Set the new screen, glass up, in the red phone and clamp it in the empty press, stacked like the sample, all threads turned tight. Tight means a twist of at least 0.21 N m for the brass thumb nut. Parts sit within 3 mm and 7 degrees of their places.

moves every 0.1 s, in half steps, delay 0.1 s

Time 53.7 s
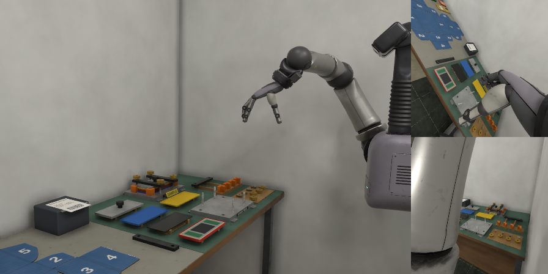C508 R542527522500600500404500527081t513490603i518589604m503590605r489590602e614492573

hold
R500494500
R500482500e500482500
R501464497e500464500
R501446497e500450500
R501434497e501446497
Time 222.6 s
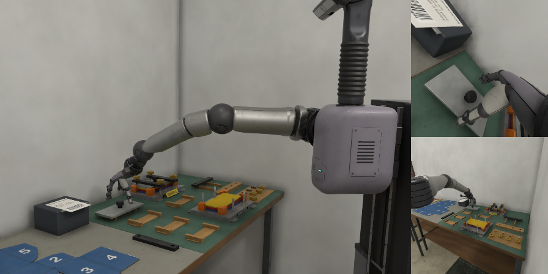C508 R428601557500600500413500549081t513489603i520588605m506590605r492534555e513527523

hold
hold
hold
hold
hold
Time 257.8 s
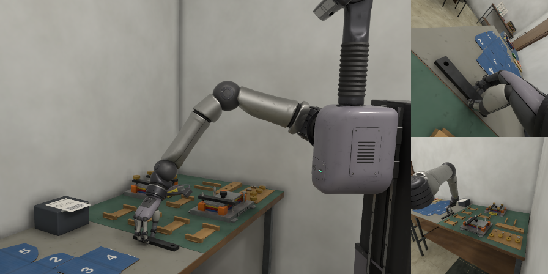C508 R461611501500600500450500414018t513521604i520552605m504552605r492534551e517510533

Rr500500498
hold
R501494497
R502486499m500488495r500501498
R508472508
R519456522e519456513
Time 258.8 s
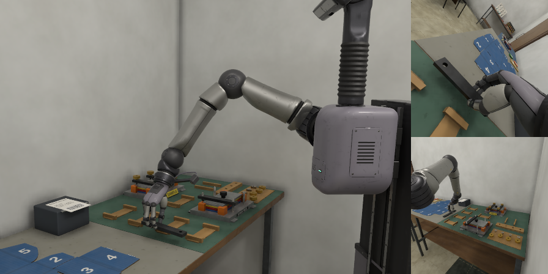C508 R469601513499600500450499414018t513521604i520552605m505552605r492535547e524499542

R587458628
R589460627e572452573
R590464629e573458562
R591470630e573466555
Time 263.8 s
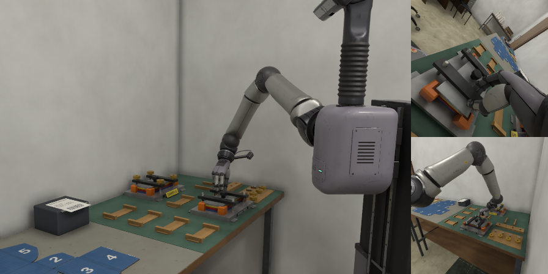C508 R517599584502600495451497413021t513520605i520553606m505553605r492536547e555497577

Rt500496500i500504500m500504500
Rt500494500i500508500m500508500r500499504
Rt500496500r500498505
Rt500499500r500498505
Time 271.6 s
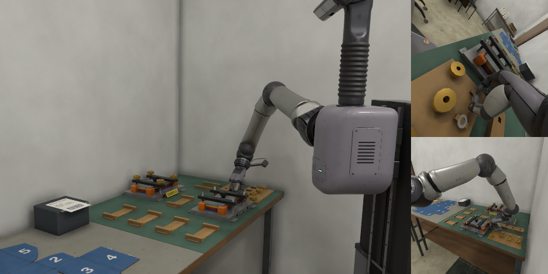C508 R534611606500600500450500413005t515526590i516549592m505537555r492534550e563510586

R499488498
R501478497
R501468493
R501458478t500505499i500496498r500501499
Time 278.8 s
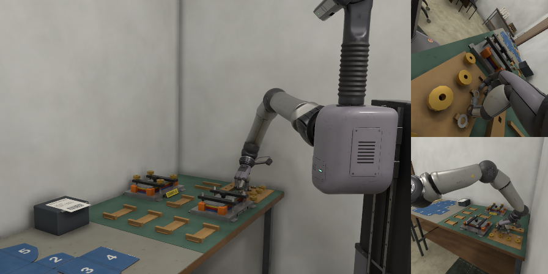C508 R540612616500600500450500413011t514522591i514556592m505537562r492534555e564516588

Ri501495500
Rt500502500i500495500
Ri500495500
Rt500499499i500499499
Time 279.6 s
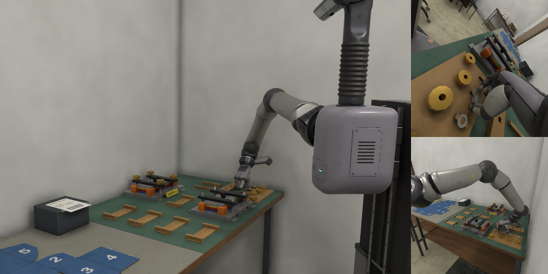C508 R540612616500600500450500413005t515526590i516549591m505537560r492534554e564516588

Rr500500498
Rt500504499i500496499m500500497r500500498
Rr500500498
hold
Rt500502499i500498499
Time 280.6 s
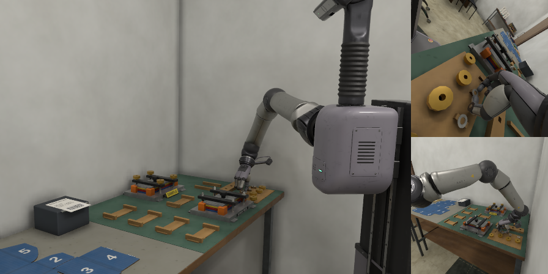C508 R540612616500600500450500413008t515523590i515550592m505537557r492534551e564516588

Rt499498500m500500503r500500503
Rm500500504r500500503
Rt500501500r500500503
Rm500500502
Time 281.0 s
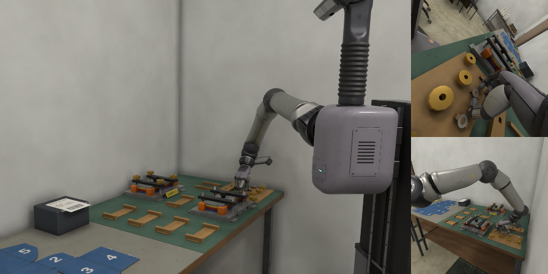C508 R540612616500600500451500413014t514520590i515557592m505536560r492534554e564516588

hold
R499496498m500500501
R499490498
R499480498
R501472497
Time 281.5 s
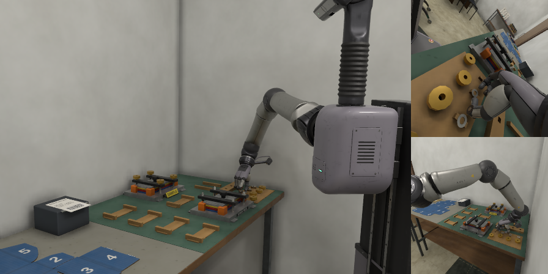C508 R540611616500600500451500413014t514521590i515558592m505536562r492534555e564515588

R501470497
R501474497
R499484498
hold
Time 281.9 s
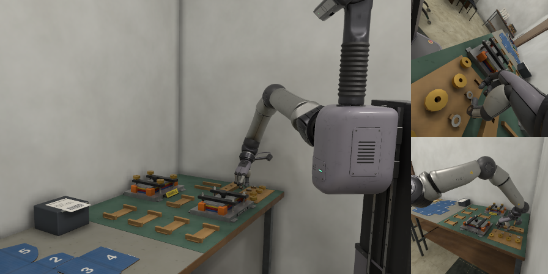C508 R540606616500600500451500413014t514521590i515558592m505536562r492534555e563511587

hold
hold
hold
R501498497
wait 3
R503504497
R504510494500502500500
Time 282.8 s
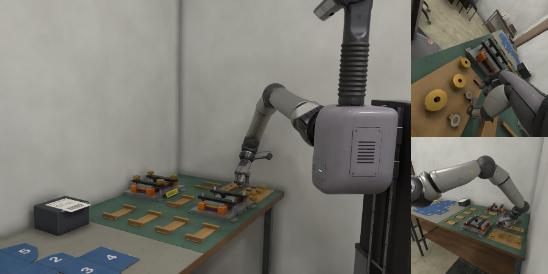C508 R540606616500600500451500413014t514521590i515558592m505536562r492534555e563511587

R504520494
R505526496
R503524497
R501518497
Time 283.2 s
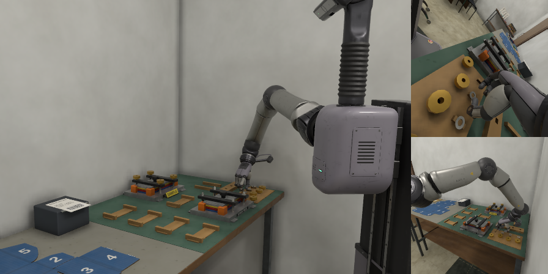C508 R541610616500600500450500413014t514521590i515558592m505536562r492534555e563513588

R499508498
hold
R501500497
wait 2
Rt500505500i500495500
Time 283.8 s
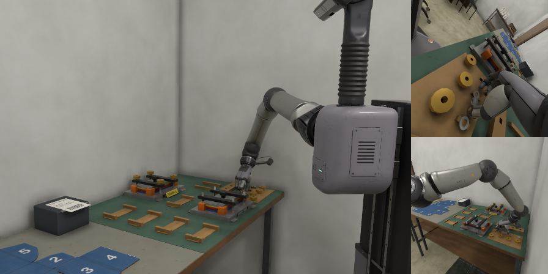C508 R541612616500600500450500413014t514521590i515558592m505536562r492534555e564515588

hold
Ri500495500
Ri501495500
Ri501495500
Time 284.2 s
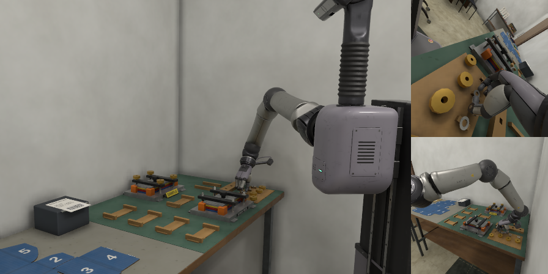C508 R541612616500600500450500413007t514525591i515553592m505536562r492534555e564515588

Rt501502500i501495500
Rt500499499i500499499
Rt500502498i500498498m500500498r500500498
Ri500498498m500500497
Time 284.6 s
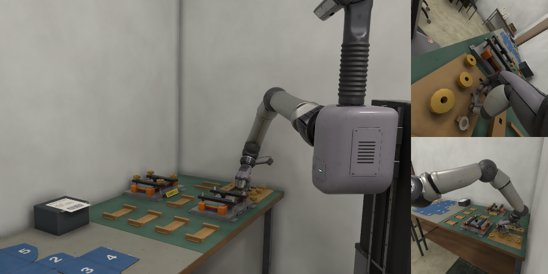C508 R541612616500600500450500413005t514525590i515549592m505536562r492534555e564515588

Rt501504499i501496499r500500497
Rm500500497
Rm500500497r500500498
Rr500500498
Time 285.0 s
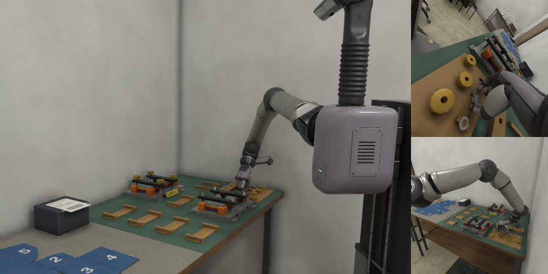C508 R541611616500600500450500413005t515526590i516549592m505537558r492534552e564515588

Ri500496498m500500497r500500498
hold
Rr500501498
R499498498
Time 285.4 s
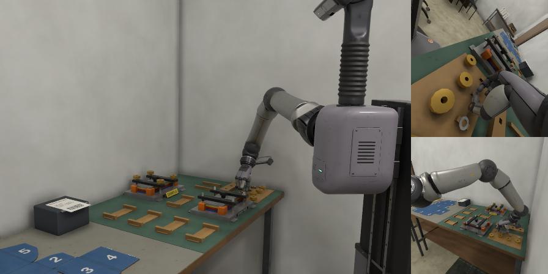C508 R541611616500600500450500413005t515526590i515549591m505537555r492534550e564515588

R499494498
R499490498
R501482497t500505498i501496498m500501499r500501499
R500474496
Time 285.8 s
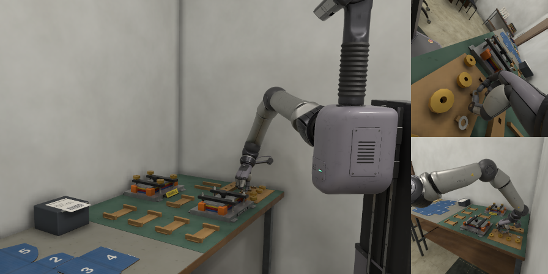C508 R541611616500600500450500413004t515526590i515549591m505537555r492535549e564514588

R496466486
R491460471
R484456439
R477452409
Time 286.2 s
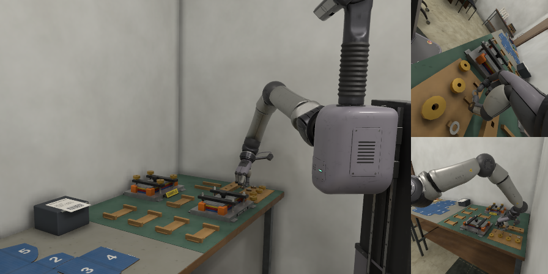C508 R540605613500600500450500413005t515526590i516549591m505538554r492536548e563509586

R470454382
R465456367e482414440
R463464357e484424439
R461472353e488434444
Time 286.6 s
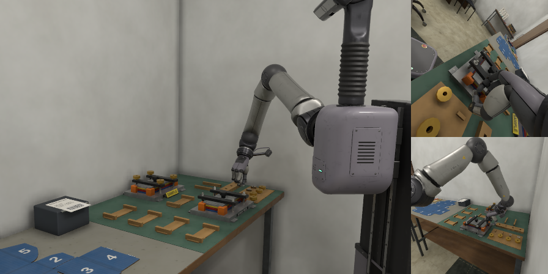C508 R534597591500600500450500413005t515526590i516549591m505538554r492536548e559492575

R461482353e493446450
R464488354e496458460
R466496364e496472471
R471500380e496484482
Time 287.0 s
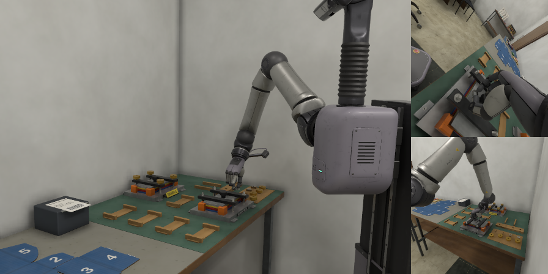C508 R527595566500600500450500413005t515526590i516549591m505538554r492536548e558484568

R479506413500500500500
R486508445
R492506473
hold
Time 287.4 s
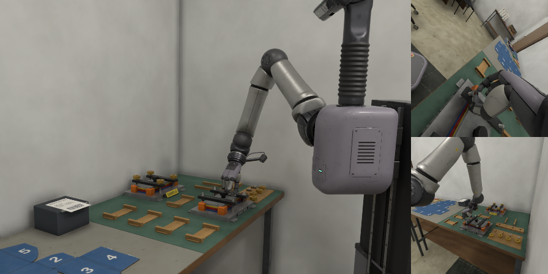C508 R524596555500600501450501413005t515526590i516549591m505538554r492536548e557483567

R500500496
hold
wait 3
R499502498
R497508499
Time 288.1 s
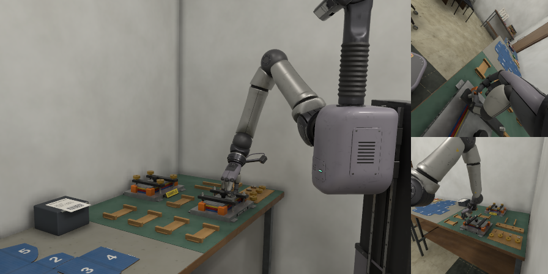C508 R524596555500600500450500413005t515526590i516549591m505538554r492536548e557483567

R498514501
R498518501
R499516498
R501512497
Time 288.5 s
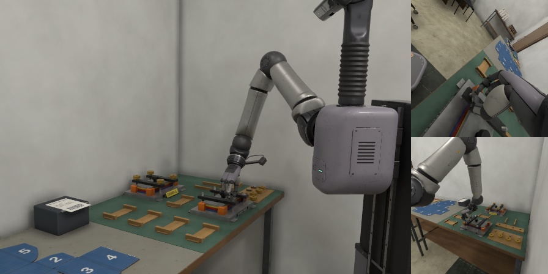C508 R524598555500600500450500413005t515526590i516549591m505538554r492536548e557485569

R501506497
hold
hold
hold
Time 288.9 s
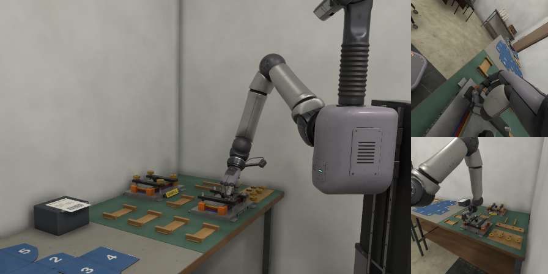C508 R524600555500600500450500413005t515526590i516549591m505538554r492536548e557487570

Rt500502499i500498499
Rt500499500i500499500
Rt500498500i500502500
Rt500497500i500503500
Rt499494501i499509500m500500502r500499502
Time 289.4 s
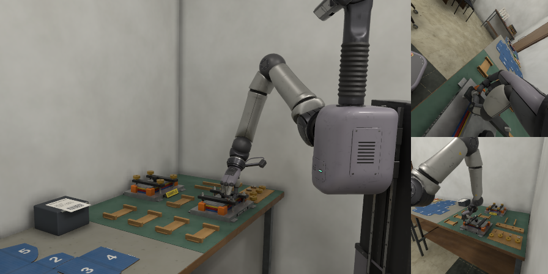C508 R524600555500600500450500413007t515524590i516550591m505538554r492536548e557487570

Rt500497500m500499504r500499504
Rt500498500m500499506r500499505
Rm500500505r500499505
Rm500500504
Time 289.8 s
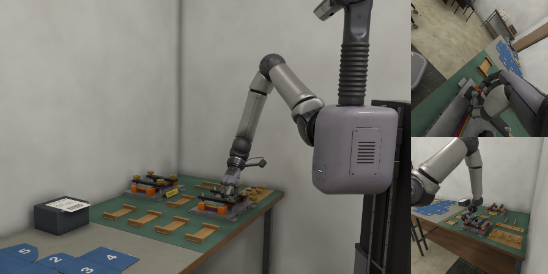C508 R524600555500600500450500413014t514521590i515557591m505537560r492534553e557487570

Rr500500502
R500492500
R501484502500502500500r500500501
R507474516500514500500
R516468541500536500500e533472490
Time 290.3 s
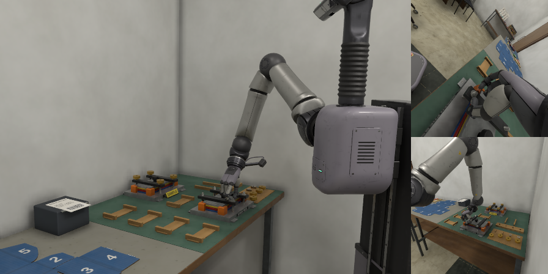C508 R524599555500600500450500414014t514521590i515557591m505537562r492534555e558485569

R526470574500562500500e529472487
R536480606500590500500e509478481
R542494630500608500500e478494479
R544504643500618500500e448512481
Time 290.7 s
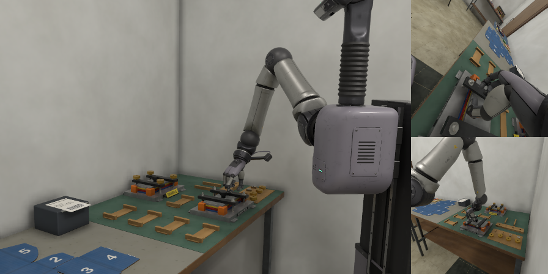C508 R528595565500600500426500433014t514521590i515557591m505537562r492534555e561481567

R544510649503620501500e435530492
R545516651503622501500e438542503
R547522650504622500500e460546518
R547528650502622499500
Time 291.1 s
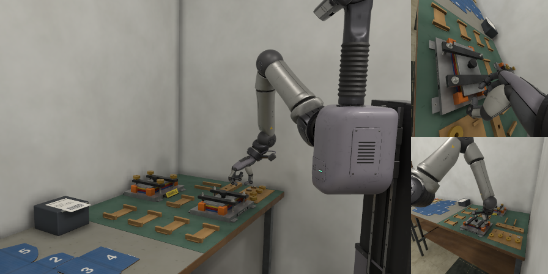C508 R535596590500600499400500496014t514521590i515557591m505537562r492534555e552485565

R546534644502620499500
R546540639500618500500
R539540618500602500500
R530534587500578500500
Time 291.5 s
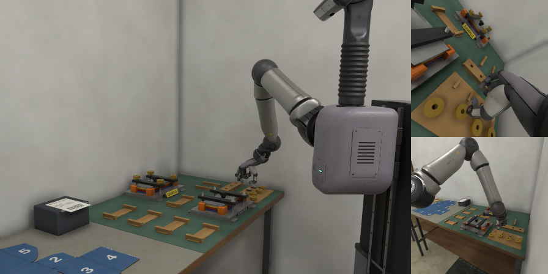C508 R544602618500600500426500568014t515521590i515557591m505537562r492534555e550494573

R517524554500550500500
R509512525500526500500e501516513
Re503506507
hold
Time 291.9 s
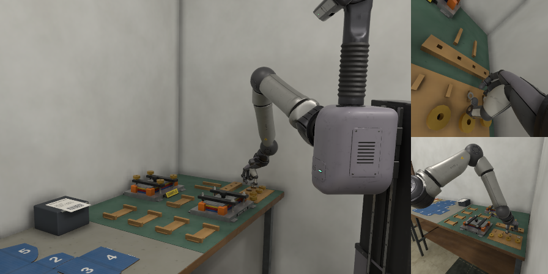C508 R547606628500600499449500586014t515521590i515557591m505537562r492534555e550498575

hold
hold
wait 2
R499500498502518499500
R499500498502540499500
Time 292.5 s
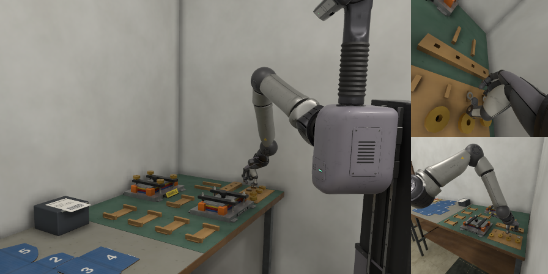C508 R547606628500600500450500586014t515521590i515557591m505537562r492534555e550498575

R501498497500570500500e427516454
R498498496500592500500e401530430
R499500494500606500500e394544418
R499502492502612499500
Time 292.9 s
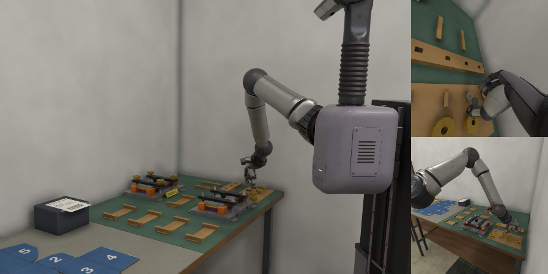C508 R548606628500600500481500598014t515521590i515557591m505537562r492534555e540500569

R499502494502614499500
R500502496502614499500e474524481
R501502497502612499500e504510514
R503502497502606499500e526502539
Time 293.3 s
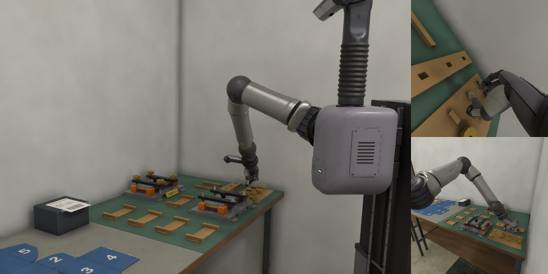C508 R547607627500600499545501589014t515521590i515557591m505537562r492534555e529506559

R504510498502582499500e532508547
R504518498502556499500e528514542
R504522498502530499500e518518531
R501518497
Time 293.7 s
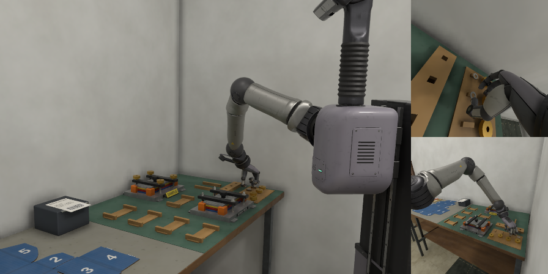C508 R548610627500600500585500553014t515521590i515557591m505537562r492534555e533508567

R501512497
hold
hold
hold
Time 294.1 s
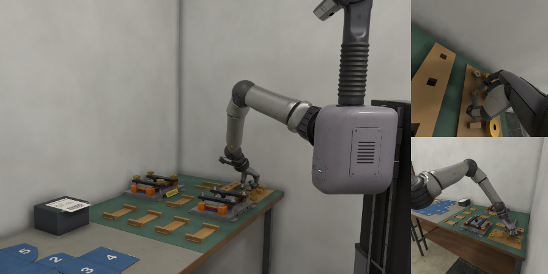C508 R547612627500600501587499550014t515521590i515557591m505537562r492534555e534509567

Rt500504500i500496500
Rt500505500i500495500
Ri500495500
Rt500503500i501495500
Ri501495500
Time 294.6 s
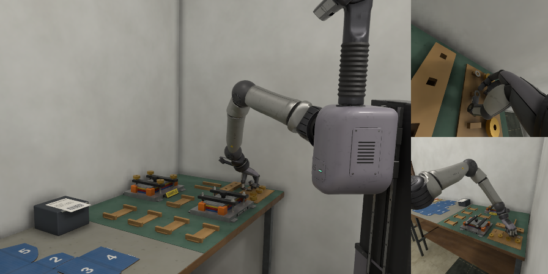C508 R548612627500600501586499550008t515525591i515553592m505537562r492534555e534509567

Rt500502500i501495500
Rt500498500i500499500
Rt500501499i500498499r500500499
Rt500503498i500497498m500500497r500500497
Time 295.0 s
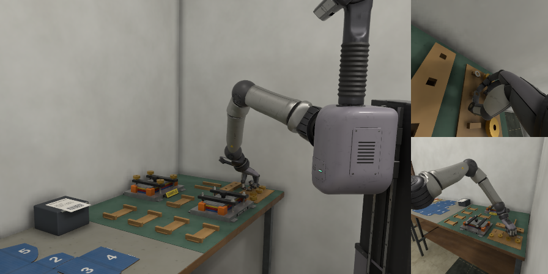C508 R548612627500600501586499550006t514525591i515549592m505537562r492534555e534509567

hold
Rt501504499i501496499
Rm500500497r500500498
Rr500500498
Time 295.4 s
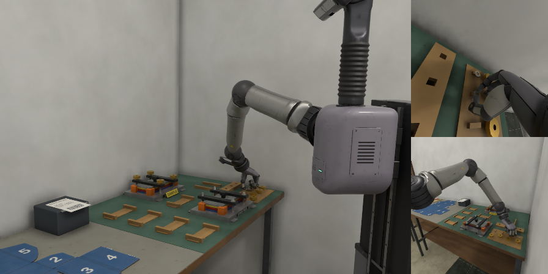C508 R548612627500600501586499550004t514526590i516549592m506537559r492534553e534509567

Ri500496498m500500497r500500498
hold
Rm500500498r500501498
hold
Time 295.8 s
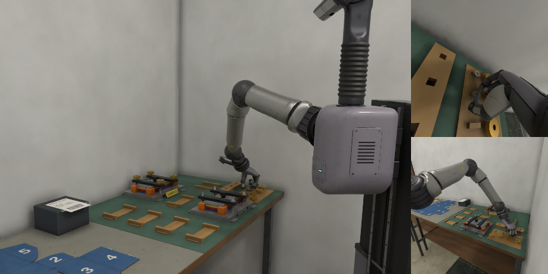C508 R548612627500600501586499550004t515526590i515548592m506537556r492534550e534509567

R501496497e510494509
R501492497e516488511
R501484497m500501499r499501499
R501474497
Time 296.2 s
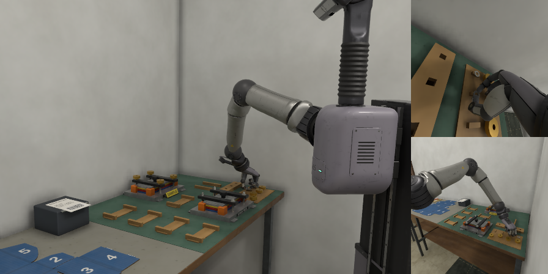C508 R548611627500600501586499550004t515526591i515548591m506537555r492535549e535508568

R491464491500490500500
R479458477500474500500
R459454457500448500500
R435452433500420500500
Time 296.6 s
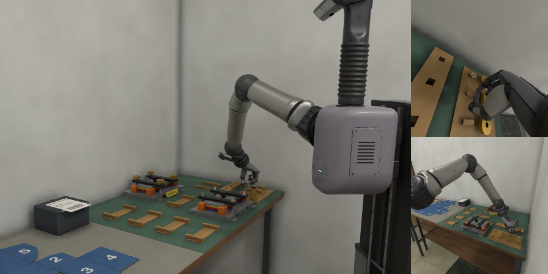C508 R546606626500600501584500555005t515526591i515548591m506538554r491536548e536503566

R415452413500398500500
R404458402500384500500
R402466397499378498500
R403476394499376498500e429560306
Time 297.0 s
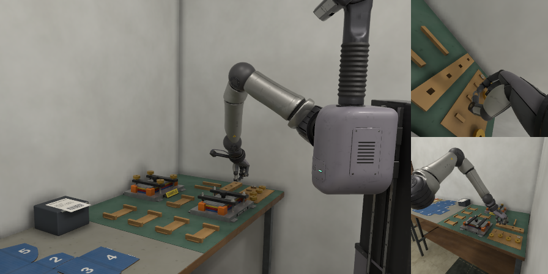C508 R533598614500600501544499590005t515526591i515548591m506538554r491536548e528495547

R404486396497380497500
R409492403497388499500
R423500420498408501500
R447506445499436503500
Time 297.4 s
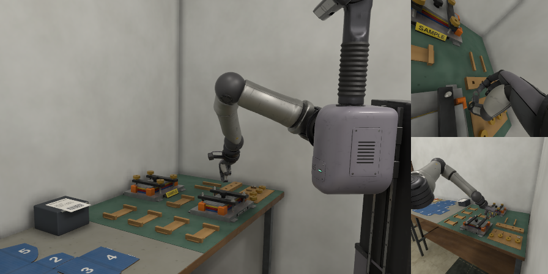C508 R517595597501600501475500597005t515526591i515548591m506538554r491536548e518506517

R470506467501462502500
R486504484
hold
hold
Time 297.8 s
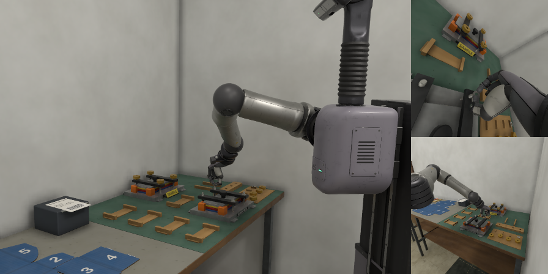C508 R510597590500600501447499585005t515526591i515548591m506538554r491536548e517512509

hold
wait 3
R502502499498500501500
R503506501
R503512501
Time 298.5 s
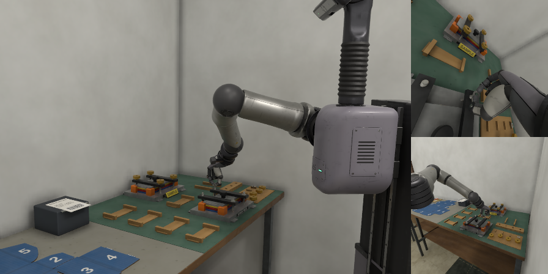C508 R510597590500600500447500585005t515526591i515548591m506538554r491536548e517512510

R502514499
R502514499
R501510497t500505498i500498499
R501506497
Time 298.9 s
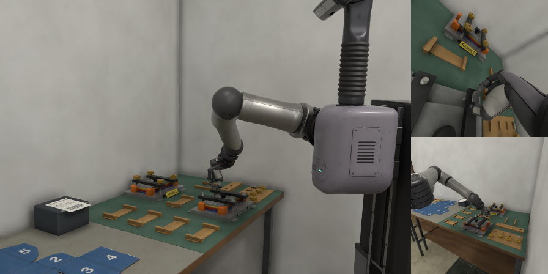C508 R510600590500600500447500585005t515526591i515548591m506538554r491536548e516515511

hold
hold
hold
Rt500502499i500498500
Rt500499500i500499500
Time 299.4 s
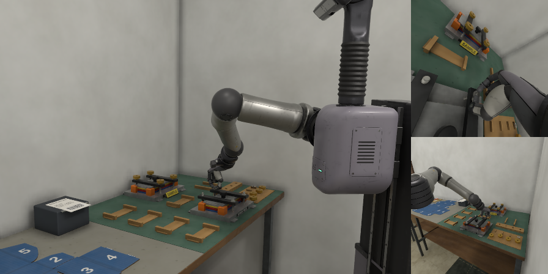C508 R510600590500600500447500585005t514526591i515548591m506538554r491536548e516515510

Rt500498500i500502500
Rt500497500i500503499
Rt500496500i500505500
Rt500496500i499508500m500499504r500499503
